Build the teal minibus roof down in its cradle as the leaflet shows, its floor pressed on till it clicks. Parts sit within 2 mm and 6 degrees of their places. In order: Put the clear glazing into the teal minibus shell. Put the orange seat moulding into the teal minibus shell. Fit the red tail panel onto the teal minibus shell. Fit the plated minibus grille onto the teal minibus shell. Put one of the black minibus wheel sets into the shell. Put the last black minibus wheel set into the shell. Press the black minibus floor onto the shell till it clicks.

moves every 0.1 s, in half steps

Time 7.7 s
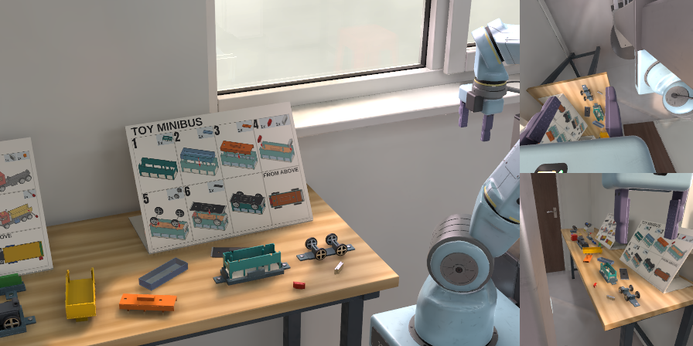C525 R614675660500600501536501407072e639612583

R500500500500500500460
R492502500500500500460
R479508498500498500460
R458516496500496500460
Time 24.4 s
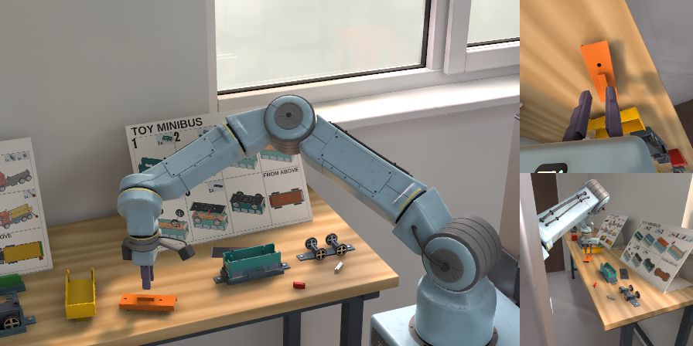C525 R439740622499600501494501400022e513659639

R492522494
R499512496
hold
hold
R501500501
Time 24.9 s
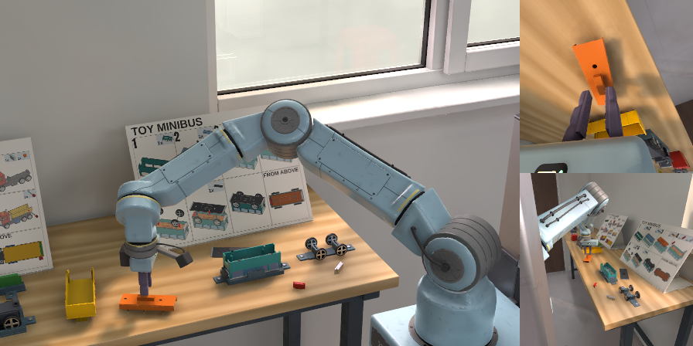C525 R438743621499600502494502400022e511661639

hold
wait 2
R499504501
R499510501
R499516501
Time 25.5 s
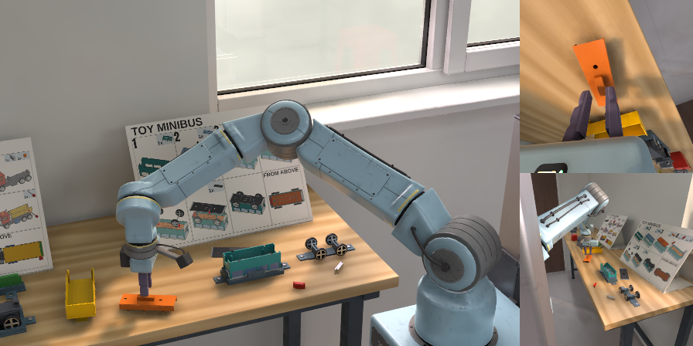C525 R438744621499600502494501400022e511661639

R499520501
R499518501
R499514501
R500508500
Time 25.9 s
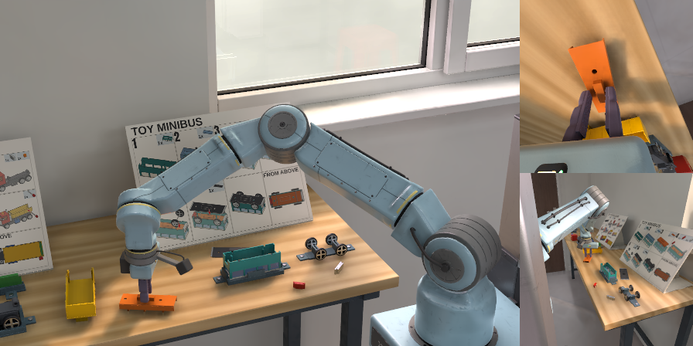C525 R438748622499600502494501400022e510664639

R500504500
R500502503
R500502506500500500478
hold
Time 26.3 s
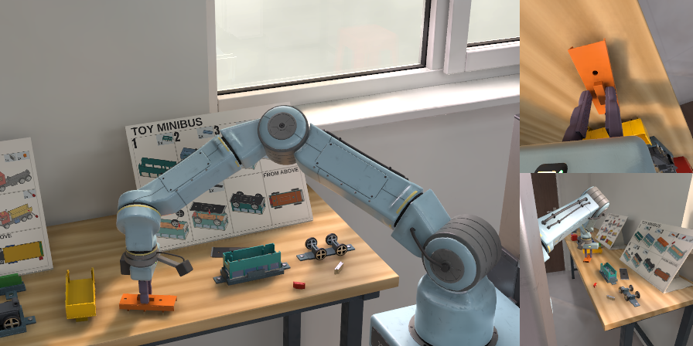C525 R438749622499600502494502400020e510664639

hold
hold
hold
hold
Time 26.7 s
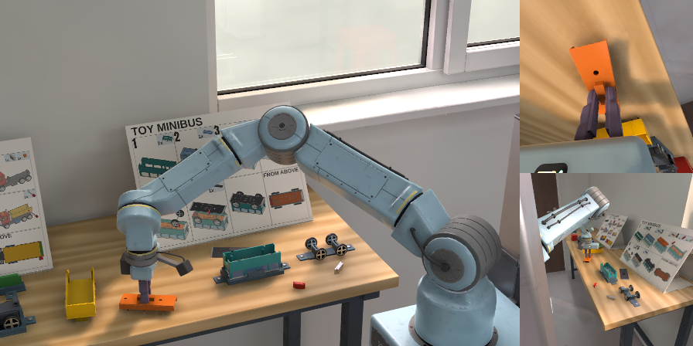C525 R438749622499600502494502400011e510664639

hold
hold
R500486500
R501472501
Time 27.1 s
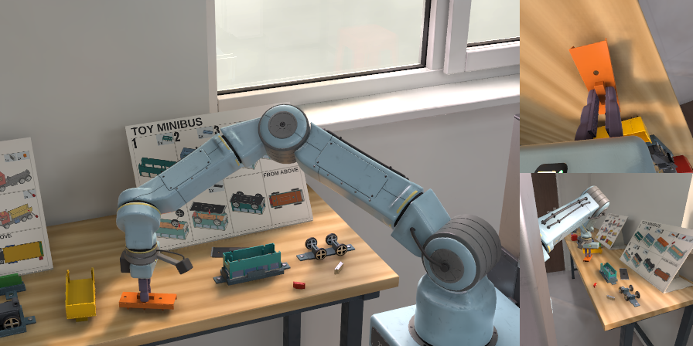C525 R438747622499600502494502400011e510664639

R515458510500496500500
R534452520500492500500
R556456532503488500500
R571468542503484500500
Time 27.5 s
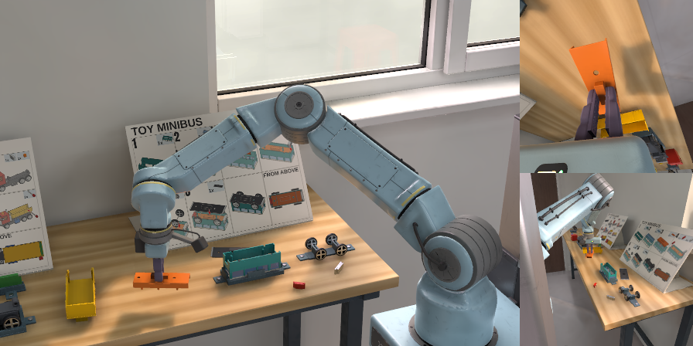C525 R447738628498600503501503400011e518655643

R580478548503480500500
R583482551503480500500
R581482549503482500500
R581484549504482499500
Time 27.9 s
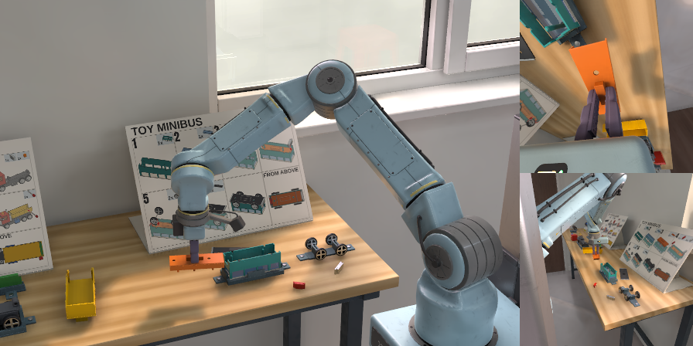C525 R465734639497600505515505401011e534645652

R584484549504480499500e573458518
R583484548503480500500
R578484547503482500500
R576486547503482500500
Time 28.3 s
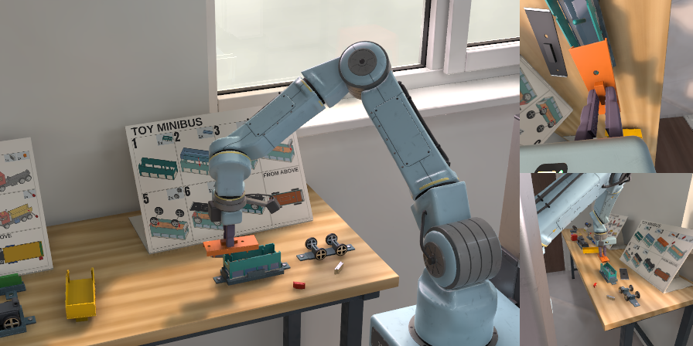C525 R483730649497600507529508405011e550637656

R566496539503486500500
R548508529501490501500
R528516517500494500500
R511516506
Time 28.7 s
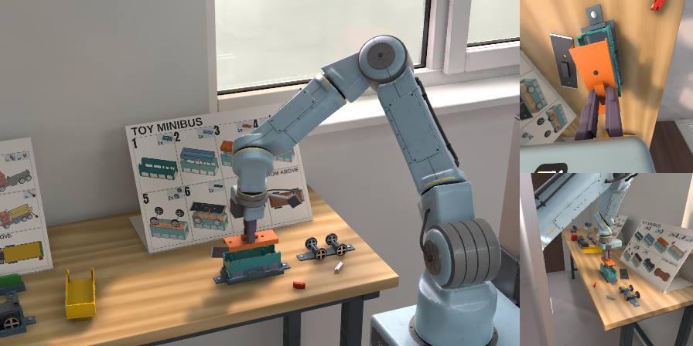C525 R492732655496600508536509407011e560634659

R501512501501498499500
hold
hold
R500500500
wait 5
R500502500
R501508501
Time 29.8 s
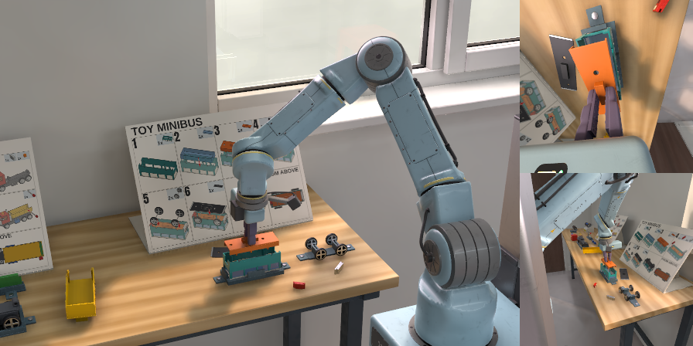C525 R492733655496600508537509407011e560635659

R501510501500498500500
R500510500
R500510500
R500512500
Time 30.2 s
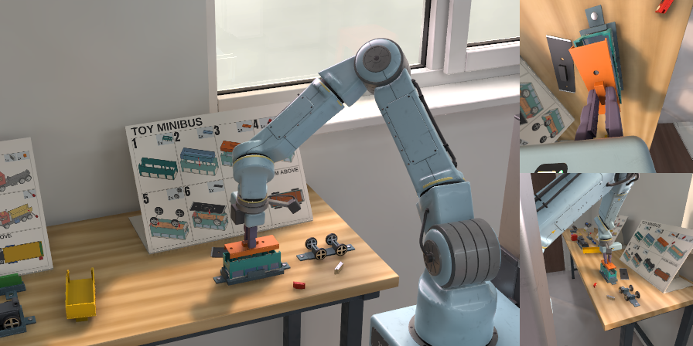C525 R492736655496600508538509408011e559637660

R500512500
R500510500
R501506499
R501502499497500500500
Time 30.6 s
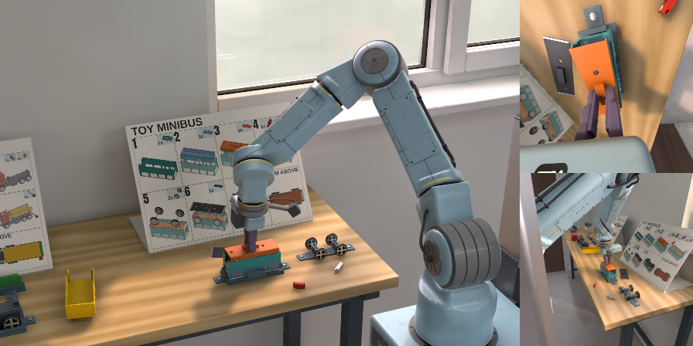C525 R492738655496600508537509408011e558638661

R500502500492500497500
R499504501487500496500
R499504501490500496500
R500506500496500499500
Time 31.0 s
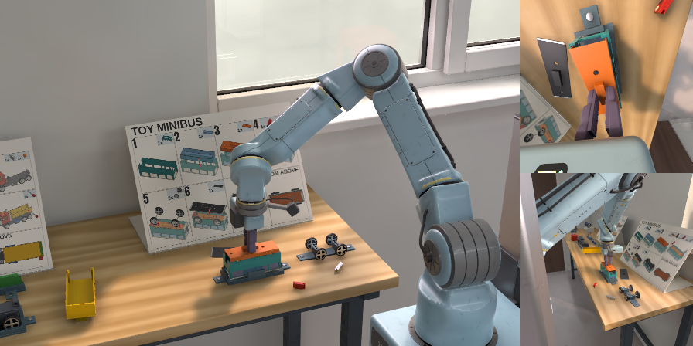C525 R492739655499600501538502407011e559641664

R500508500
R500510500
R500510500
R500512500
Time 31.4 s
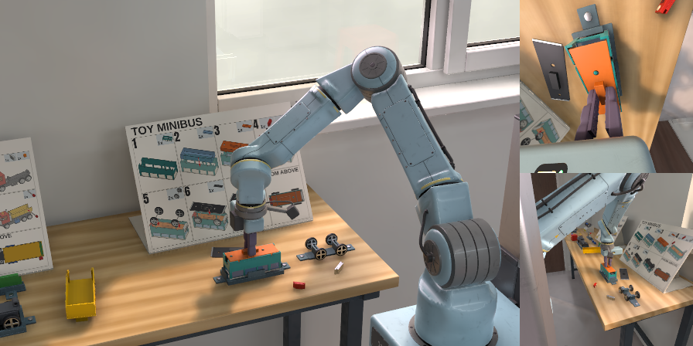C525 R492741655499600501538502407011e558642664

R500512500
R500512500
R500510500
R500508500
